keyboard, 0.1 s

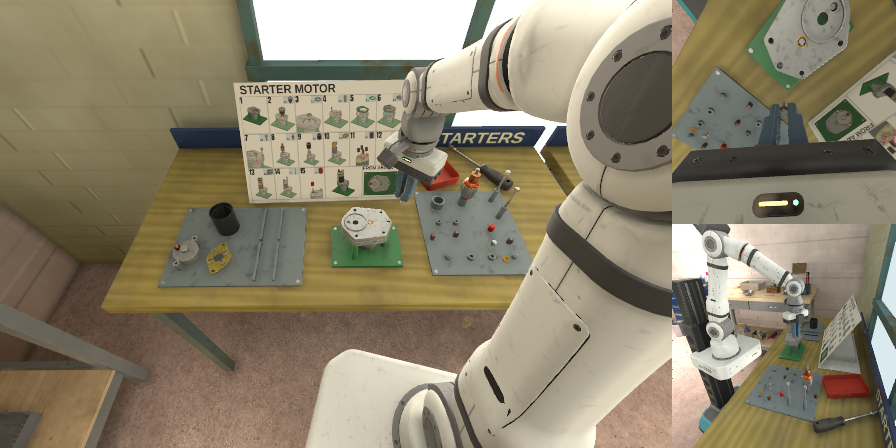R 145 461 443, 0 100 0, -76 0 65, 9. Camera 605, 0 79 62, 100 0 0

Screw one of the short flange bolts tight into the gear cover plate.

> a6 r1 s1 q4 x9
